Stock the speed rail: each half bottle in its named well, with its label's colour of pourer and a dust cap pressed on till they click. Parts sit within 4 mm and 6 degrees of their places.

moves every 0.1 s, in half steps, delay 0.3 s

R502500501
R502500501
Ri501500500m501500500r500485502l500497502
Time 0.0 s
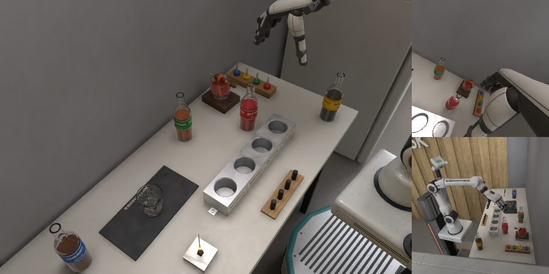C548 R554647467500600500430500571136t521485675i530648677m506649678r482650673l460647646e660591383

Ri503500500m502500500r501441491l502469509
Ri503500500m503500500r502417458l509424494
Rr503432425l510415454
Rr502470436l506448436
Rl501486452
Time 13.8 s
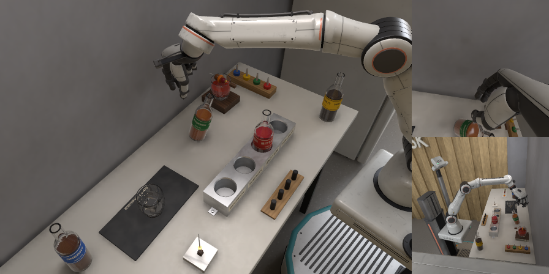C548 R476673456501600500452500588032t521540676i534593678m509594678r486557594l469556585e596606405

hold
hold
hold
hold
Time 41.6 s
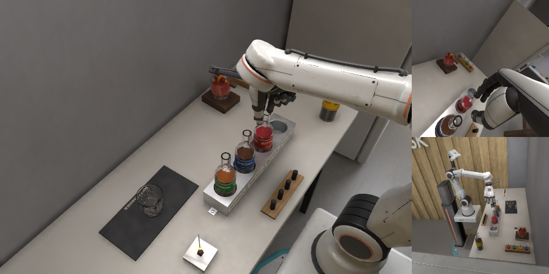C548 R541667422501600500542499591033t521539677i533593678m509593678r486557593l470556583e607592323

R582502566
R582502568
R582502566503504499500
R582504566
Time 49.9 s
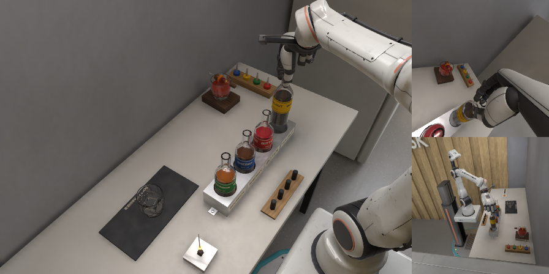C548 R559664453500600500509500600016t521547676i534583677m509587678r485561579l469559572e593590323

R499534491
R498544493
R499548497502500501500
R500548500
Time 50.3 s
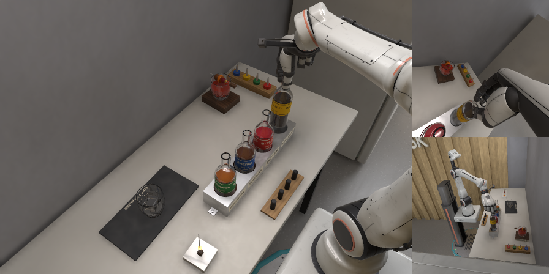C548 R559667453500600500509500600016t521547676i534583677m509587678r485561579l469559572e594591323

R501544498
R501530498
R501522498
R503512499
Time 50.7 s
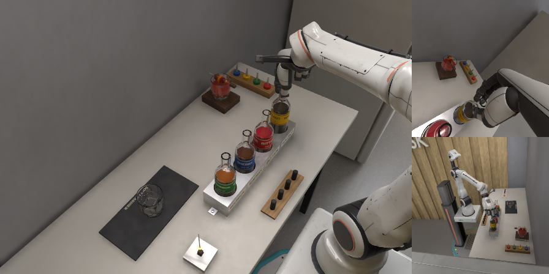C548 R558678452501600501509499600016t521547676i534582677m509587678r485561579l469559572e593590324

R502504501
hold
Rt502527491m499484493
hold
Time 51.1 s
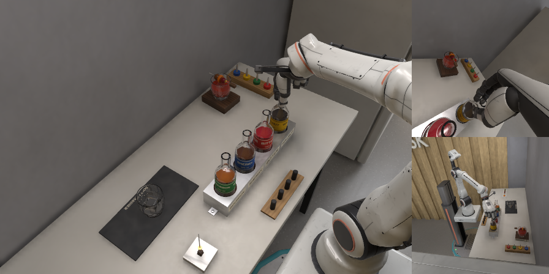C548 R558684452500600501509499600016t521547676i534582677m509587678r485561579l469559572e593590325

hold
R500500500t501514496i498494498m500492497
Rt501500500i500501500m501500500
Rt500499500m500501500
R499500497t500499500i500502500m500501500
Rt500498500i500502500m500502500
Rt500498500i500503500m500502500
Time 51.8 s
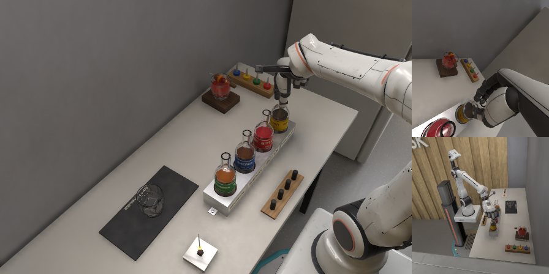C548 R558684452500600501509499600019t521546676i534584677m509588678r485561579l469559572e593590325

R500494500t500494500i500508500m500506499r500498505l501498504
R500486500m500506499l500498504
R500466500m501505499r500497509l501497508
R499450504i500502500m501500500r500499506l501499505
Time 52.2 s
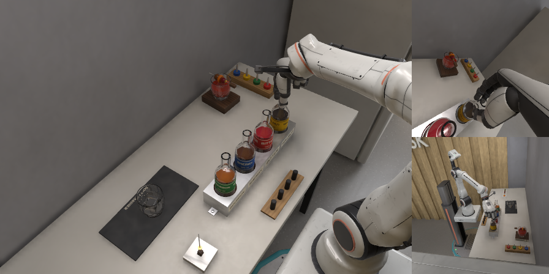C548 R558684452500600501509499600024t521544676i534587677m508591678r485561579l469559572e593590325

R493448519i500501501r500500505l501500504
R488456538m500498501r500500503l501500502
R479480563r500500503l500500502
R470504583r500500503l500500502
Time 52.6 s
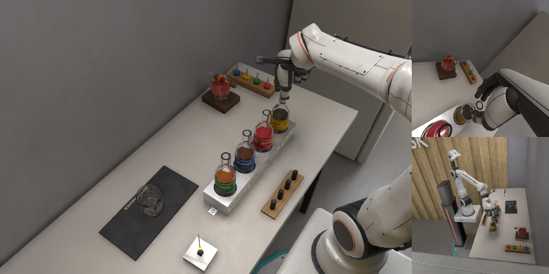C548 R558676453500600501509499600034t521539676i534593677m509596677r486558589l469556580e593590324

R466524594500498500500r500499502l501500502
R466532594r500499502
R468536593502498501500l501499501
R469536591
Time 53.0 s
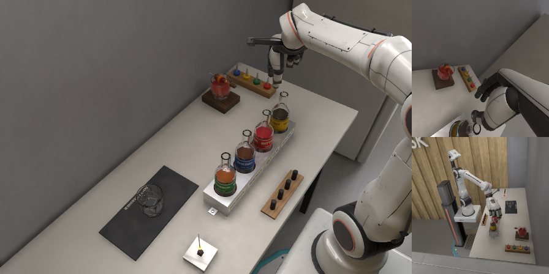C548 R553673468501600500509500600034t521539676i534594678m509595678r486558593l469556583e589589336

R469536591504498501500
R467536590
R467536590504498501500
R466536592
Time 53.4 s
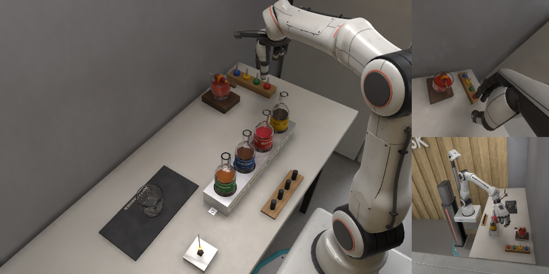C548 R546680488501600499507501600034t521539676i534594678m509595678r486557594l470555584e581592358

R466536592504498501500
R466536592
R469536591504498501500
R470536589
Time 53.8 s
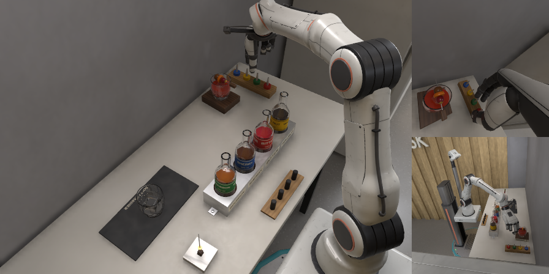C548 R538688508501600499506501600034t521539676i534594678m509595678r486557594l470555584e574600378

R471536579
R475538568
R483534547
R490530528504498501500
